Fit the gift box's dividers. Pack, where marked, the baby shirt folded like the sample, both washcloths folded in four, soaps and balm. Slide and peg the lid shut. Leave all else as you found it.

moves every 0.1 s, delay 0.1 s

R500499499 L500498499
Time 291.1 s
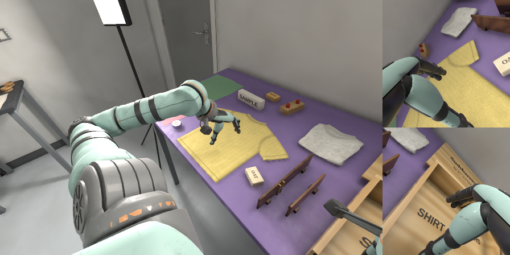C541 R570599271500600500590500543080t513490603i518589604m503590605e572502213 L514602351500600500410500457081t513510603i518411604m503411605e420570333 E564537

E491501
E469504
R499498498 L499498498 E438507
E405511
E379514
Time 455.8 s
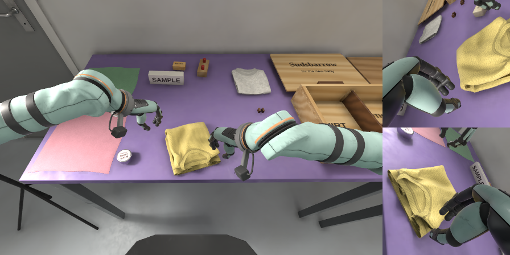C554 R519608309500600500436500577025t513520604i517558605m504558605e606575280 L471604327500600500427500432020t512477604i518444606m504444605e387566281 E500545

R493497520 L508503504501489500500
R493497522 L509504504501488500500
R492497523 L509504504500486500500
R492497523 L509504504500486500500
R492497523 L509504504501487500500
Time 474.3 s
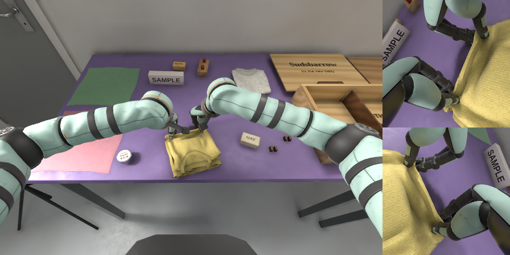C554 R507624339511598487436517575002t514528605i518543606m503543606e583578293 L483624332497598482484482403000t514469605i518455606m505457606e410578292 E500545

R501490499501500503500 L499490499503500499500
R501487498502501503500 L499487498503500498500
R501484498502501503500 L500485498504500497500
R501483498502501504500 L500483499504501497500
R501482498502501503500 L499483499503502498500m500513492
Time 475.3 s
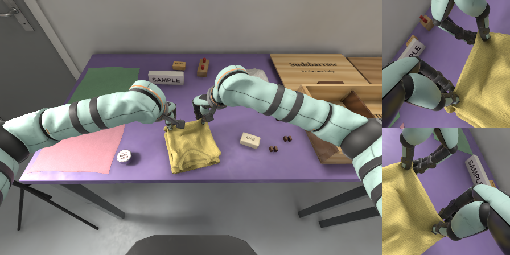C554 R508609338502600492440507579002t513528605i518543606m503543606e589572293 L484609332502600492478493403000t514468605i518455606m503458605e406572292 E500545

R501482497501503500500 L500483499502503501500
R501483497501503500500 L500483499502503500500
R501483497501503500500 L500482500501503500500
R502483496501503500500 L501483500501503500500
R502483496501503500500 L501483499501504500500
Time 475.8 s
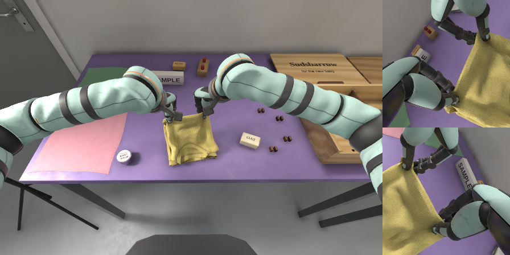C554 R508601337501600494444506583002t513528605i518543606m503543606e590568294 L484601332501600494473495404000t514468605i517455606m503458605e406567293 E500545

R502483497502503500500 L501483499501504501500
R501483497502504500500 L501483499502503501500
R501483496501504500500 L501483499502503500500
R502483496501503500500 L501482499501504500500
R502483496502503500500 L501482499501504500500
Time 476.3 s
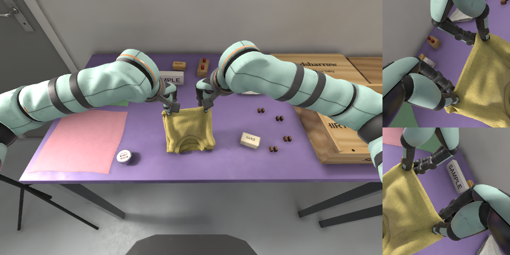C554 R509592335501600497450503587002t513528605i518543606m503543606e591561295 L485592333500600498466498406000t514468605i517455606m503458605e405561295 E500545

R501483496501504500500 L501483499501504500500
R501483496501504501500 L501483499501504500500
R501484496501503500500 L501484499501503500500
R501486496501503500500 L501486499501502500500
R501489497501502500500 L500489499501502500500
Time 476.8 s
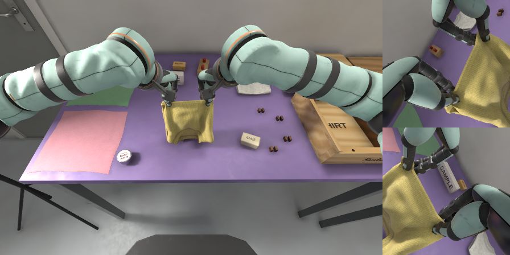C554 R510583334500600499456501590002t513528605i518543606m503543606e591555296 L485583333500600499460499408000t514468605i517455606m503458605e405556296 E500545

R501491498501501500500 L500492499501502500500
L500495499
hold
hold
hold
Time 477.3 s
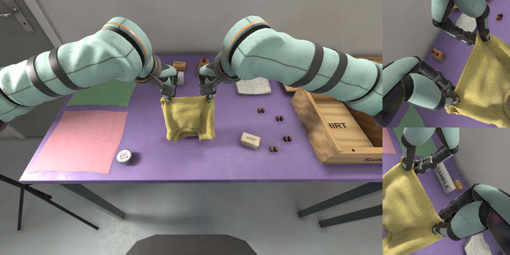C554 R510581334500600500458500591002t513528605i518543606m503543606e591553296 L485581333500600500458500409000t514468605i517455606m503458605e405556296 E500545

hold
hold
hold
hold
hold
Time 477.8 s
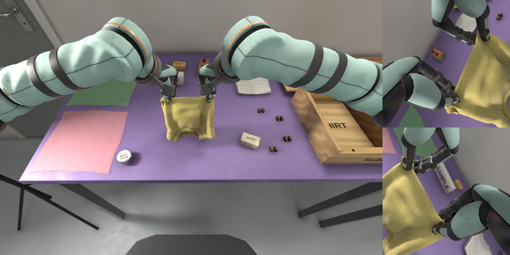C554 R510581334500600500458500591002t513528605i518543606m503543606e591553296 L485581333500600500458500409000t514468605i517455606m503458605e405556296 E500545

hold
hold
hold
hold
hold
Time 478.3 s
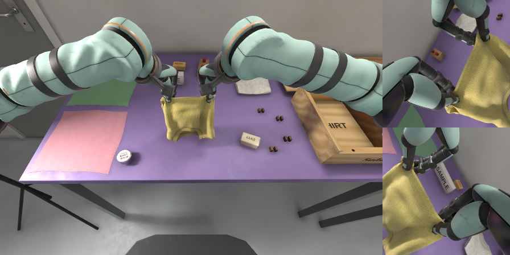C554 R510581334500600500458500591002t513528605i518543606m503543606e591553296 L485581333500600500458500409000t514468605i517455606m503458605e405556296 E500545

hold
hold
hold
hold
hold
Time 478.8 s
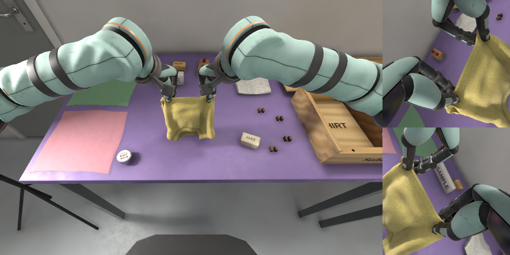C554 R510581334500600500458500591002t513528605i518543606m503543606e591553296 L485581333500600500458500409000t514468605i517455606m503458605e405556296 E500545

hold
hold
hold
hold
hold
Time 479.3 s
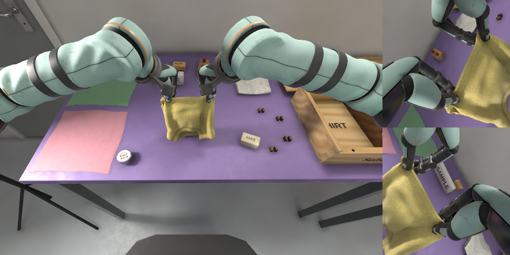C554 R510581334500600500458500591002t513528605i518543606m503543606e591553296 L485581333500600500458500409000t514468605i517455606m503458605e405556296 E500545

hold
hold
hold
hold
hold
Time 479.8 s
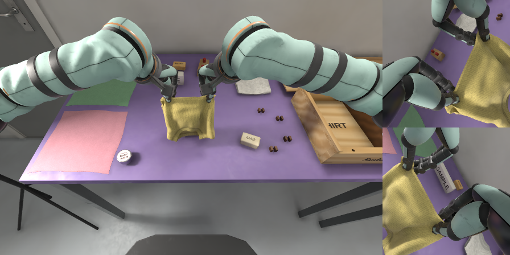C554 R510581334500600500458500591002t513528605i518543606m503543606e591553296 L485581333500600500458500409000t514468605i517455606m503458605e405556296 E500545

hold
hold
hold
hold
hold
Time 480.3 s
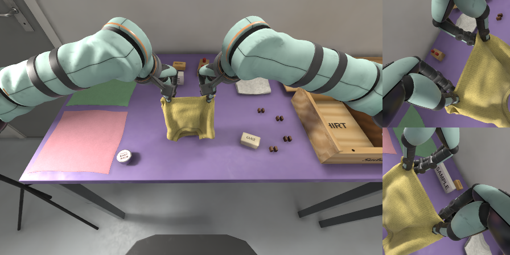C554 R510581334500600500458500591002t513528605i518543606m503543606e591553296 L485581333500600500458500409000t514468605i517455606m503458605e405556296 E500545

R500498498 L500498498
R501495496 L500495496
R501491493 L500492494
R501488490 L501488491
R501485488 L501484488
R501482485 L501482486
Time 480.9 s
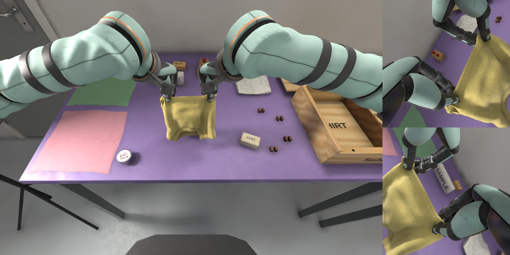C554 R510577330500600500458500591002t513528605i518543606m503543606e592549296 L486576329500600500458500409000t514468605i517455606m503458605e405552296 E500545

R501481484 L501481485
R501480484 L501481484
R501480484e501488499 L501481484
R502483482 L500483482
R502486480 L500485480
